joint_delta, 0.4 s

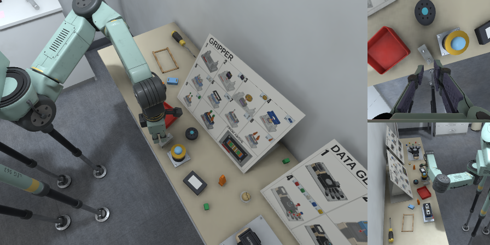R joints -51 109 83 126 71 84 -75, 588 -100 85, 0 0 -100, -1 -100 0, 23. Torso joints 618. Base. Camera 593 -456 784, 12 48 -87, 97 -23 0

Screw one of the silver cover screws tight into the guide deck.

R502493517506516485491500
